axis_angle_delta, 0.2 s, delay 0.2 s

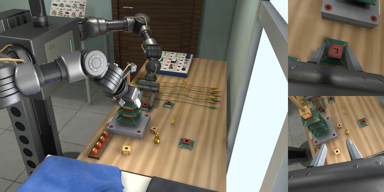R 526 -182 263, 10 63 -77, 99 -16 0, 52. L 475 189 28, -1 -63 -78, -100 2 0, 52. Base. Camera 803 -933 762, -25 82 -51, 96 29 1

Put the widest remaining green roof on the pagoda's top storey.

right position: 0.0 0.0 0.0
left position: 0.0 0.0 0.0; rotation: 0.13 -0.99 0.00 0.5; gripper: 0.0
base: 0.0 0.0 0.0
